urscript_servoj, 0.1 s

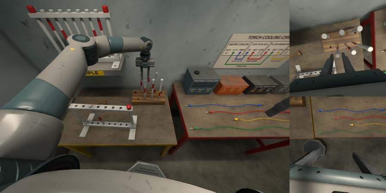R joints 6 101 4 117 105 -94 27, 411 -538 481, 0 0 -100, 0 -100 0, 128. L joints 95 15 -106 64 -80 79 -127, 745 100 326, 0 0 -100, 10 -100 0, 34. Torso joints 826. Base. Camera 132 9 827, 64 10 -76, 15 -99 0
servoj([0.1109, 1.7678, 0.0682, 2.0363, 1.8259, -1.6397, 0.4702]) # right
rq_move(0) # right
servoj([1.6502, 0.2683, -1.8435, 1.1186, -1.3922, 1.3788, -2.2208]) # left
rq_move(188) # left
set_torso([0.826])
set_base([0.000, 0.000, 0.0000])

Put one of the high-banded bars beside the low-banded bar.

servoj([0.1123, 1.7673, 0.0674, 2.0367, 1.8258, -1.6404, 0.4705]) # right
servoj([1.6373, 0.2697, -1.8477, 1.1221, -1.4044, 1.3635, -2.2167]) # left
set_base([0.000, 0.000, 0.0002])
